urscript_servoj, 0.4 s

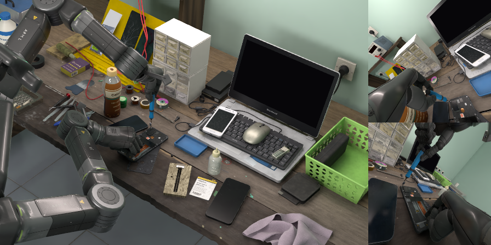R joints 84 -20 -91 88 8 -105 96, 472 230 18, 42 7 -91, 91 -2 42, 0, tips 21 44 80, 17 49 125, 6 43 74, -10 40 66, -22 38 60. L joints -29 133 46 111 76 -89 108, 538 347 139, 2 11 -99, -57 -81 -10, 3, tips 16 -33 124, 16 -58 125, 7 -45 62, -10 -43 56, -22 -42 51. Torso joints 130. Camera 329 -1141 1264, 16 76 -63, 99 -15 7
servoj([1.4581, -0.3468, -1.5812, 1.5292, 0.1341, -1.8268, 1.6803]) # right
rq_move(255) # right
set_thumb([0.021, 0.044, 0.080]) # right
set_index([0.017, 0.049, 0.125]) # right
set_middle([0.006, 0.043, 0.074]) # right
set_ring([-0.010, 0.040, 0.066]) # right
set_little([-0.022, 0.038, 0.060]) # right
servoj([-0.5030, 2.3143, 0.8019, 1.9368, 1.3182, -1.5600, 1.8862]) # left
rq_move(247) # left
set_thumb([0.016, -0.033, 0.124]) # left
set_index([0.016, -0.058, 0.125]) # left
set_middle([0.007, -0.045, 0.062]) # left
set_ring([-0.010, -0.043, 0.056]) # left
set_little([-0.022, -0.042, 0.051]) # left
set_torso([0.130])

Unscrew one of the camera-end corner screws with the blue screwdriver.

servoj([1.4587, -0.3493, -1.5820, 1.5280, 0.1337, -1.8284, 1.6802]) # right
set_middle([0.006, 0.044, 0.074]) # right
set_little([-0.022, 0.038, 0.061]) # right
servoj([-0.6375, 2.5354, 0.8302, 1.6040, 1.6274, -1.8547, 2.3210]) # left
rq_move(255) # left
set_thumb([0.018, -0.047, 0.120]) # left
set_index([0.018, -0.045, 0.121]) # left
set_middle([0.006, -0.045, 0.063]) # left
set_ring([-0.011, -0.044, 0.055]) # left
